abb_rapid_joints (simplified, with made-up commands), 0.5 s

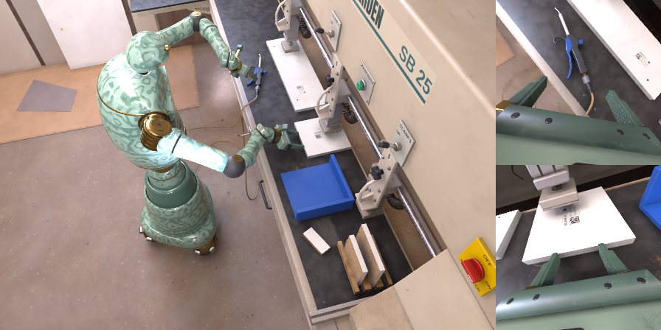R joints 71 30 -96 84 21 -63 -70, 654 -159 918, 86 0 -51, 0 -100 0, 72. L joints 93 39 -95 116 99 -126 -20, 495 220 1036, 43 37 -82, 64 -77 0, 110. Torso joints 369. Base. Camera 212 -1251 2379, 10 57 -82, 97 -23 -4
T_ROB_R: MoveAbsJ [71.2,30.4,-95.9,84.4,20.8,-62.5,-70.2], v10, fine, tool0;
T_ROB_R: g_MoveTo 71.8;
T_ROB_L: MoveAbsJ [93.2,39.3,-95.3,116.5,98.7,-125.5,-19.8], v10, fine, tool0;
T_ROB_L: g_MoveTo 110.0;
Set_torso [369.2];
Set_base [0.0,0.0,0.0];

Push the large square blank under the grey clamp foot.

T_ROB_R: MoveAbsJ [71.7,31.3,-95.5,86.7,22.1,-64.4,-70.5], v20, fine, tool0;
T_ROB_R: g_MoveTo 31.7;
Set_base [-0.1,0.1,0.0];
